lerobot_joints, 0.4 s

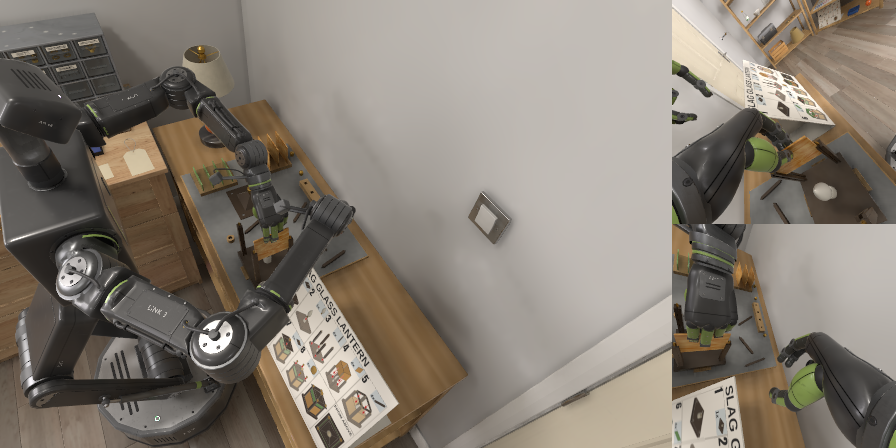R joints 113 59 -103 91 -65 62 159, 523 -261 343, 0 1 -100, 65 76 1, 41, tips 15 19 124, 24 75 126, 6 75 125, -10 41 66, -22 39 59. L joints 96 13 -100 91 110 -42 -21, 420 -128 230, -1 -7 -100, 2 100 -7, 0, tips 15 -41 124, 22 -56 126, 6 -55 125, -10 -40 61, -20 -38 55. Torso joints 433. Base. Camera 192 -756 1130, 36 51 -78, 86 -50 8
{"right_j1.pos": 113.4, "right_j2.pos": 59.5, "right_j3.pos": -102.9, "right_j4.pos": 91.0, "right_j5.pos": -65.1, "right_j6.pos": 62.1, "right_j7.pos": 158.9, "right_grip.pos": 43, "right_thumb_x.pos": 15.0, "right_thumb_y.pos": 18.7, "right_thumb_z.pos": 124.3, "right_index_x.pos": 24.1, "right_index_y.pos": 74.7, "right_index_z.pos": 125.6, "right_middle_x.pos": 6.2, "right_middle_y.pos": 74.8, "right_middle_z.pos": 125.1, "right_ring_x.pos": -9.8, "right_ring_y.pos": 40.7, "right_ring_z.pos": 65.5, "right_little_x.pos": -21.7, "right_little_y.pos": 39.2, "right_little_z.pos": 59.2, "left_j1.pos": 95.6, "left_j2.pos": 12.7, "left_j3.pos": -99.7, "left_j4.pos": 90.7, "left_j5.pos": 110.2, "left_j6.pos": -42.1, "left_j7.pos": -21.5, "left_grip.pos": 0, "left_thumb_x.pos": 14.7, "left_thumb_y.pos": -41.5, "left_thumb_z.pos": 124.4, "left_index_x.pos": 22.5, "left_index_y.pos": -55.6, "left_index_z.pos": 125.8, "left_middle_x.pos": 6.3, "left_middle_y.pos": -55.1, "left_middle_z.pos": 125.1, "left_ring_x.pos": -9.6, "left_ring_y.pos": -39.9, "left_ring_z.pos": 60.8, "left_little_x.pos": -20.4, "left_little_y.pos": -38.3, "left_little_z.pos": 54.7, "t1.pos": 433.5, "forward.pos": 0.0, "left.pos": 0.0, "turn_left.pos": 0.0}

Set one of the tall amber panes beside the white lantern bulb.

{"right_j1.pos": 113.3, "right_j2.pos": 59.5, "right_j3.pos": -102.9, "right_j4.pos": 91.0, "right_j5.pos": -65.2, "right_j6.pos": 61.9, "right_j7.pos": 158.9, "right_grip.pos": 43, "right_thumb_x.pos": 14.5, "right_thumb_y.pos": 18.9, "right_thumb_z.pos": 124.3, "right_index_x.pos": 24.2, "right_index_y.pos": 75.4, "right_index_z.pos": 125.6, "right_middle_x.pos": 6.1, "right_middle_y.pos": 74.9, "right_middle_z.pos": 125.1, "right_ring_x.pos": -9.8, "right_ring_y.pos": 40.7, "right_ring_z.pos": 65.6, "right_little_x.pos": -21.1, "right_little_y.pos": 39.3, "right_little_z.pos": 58.4, "left_j1.pos": 91.0, "left_j2.pos": 11.4, "left_j3.pos": -102.8, "left_j4.pos": 89.0, "left_j5.pos": 107.0, "left_j6.pos": -38.0, "left_j7.pos": -22.7, "left_grip.pos": 0, "left_thumb_x.pos": 15.6, "left_thumb_y.pos": -50.7, "left_thumb_z.pos": 121.3, "left_index_x.pos": 21.8, "left_index_y.pos": -51.3, "left_index_z.pos": 124.4, "left_middle_x.pos": 5.6, "left_middle_y.pos": -49.6, "left_middle_z.pos": 122.1, "left_ring_x.pos": -9.8, "left_ring_y.pos": -40.2, "left_ring_z.pos": 61.2, "left_little_x.pos": -19.8, "left_little_y.pos": -38.1, "left_little_z.pos": 54.7, "t1.pos": 434.3, "forward.pos": 0.0, "left.pos": 0.0, "turn_left.pos": 0.0}
